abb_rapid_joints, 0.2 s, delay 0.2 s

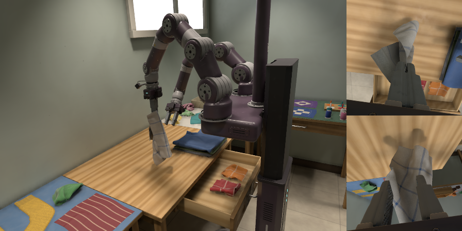R joints 5 46 33 77 60 52 -150, 464 -72 999, -6 69 -72, -100 -9 0, 37. L joints -16 26 13 100 0 40 -166, 450 79 1125, 1 0 -100, -4 -100 0, 2. Torso joints 866. Base. Camera -282 989 1485, 53 -78 -32, -84 -54 -7
T_ROB_R: MoveAbsJ [5.1,46.3,32.7,77.3,59.6,52.5,-150.0], vmax, fine, tool0;
T_ROB_R: g_MoveTo 36.8;
T_ROB_L: MoveAbsJ [-15.8,26.4,13.2,99.6,-0.2,40.3,-166.4], vmax, fine, tool0;
T_ROB_L: g_MoveTo 1.8;
Set_torso [865.7];
Set_base [0.0,0.0,0.0];

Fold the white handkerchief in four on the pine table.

T_ROB_R: MoveAbsJ [5.0,46.2,32.7,77.4,59.6,52.4,-149.9], vmax, fine, tool0;
T_ROB_L: MoveAbsJ [-15.7,26.3,13.3,99.8,-0.2,40.2,-166.5], vmax, fine, tool0;
T_ROB_L: g_MoveTo 3.6;
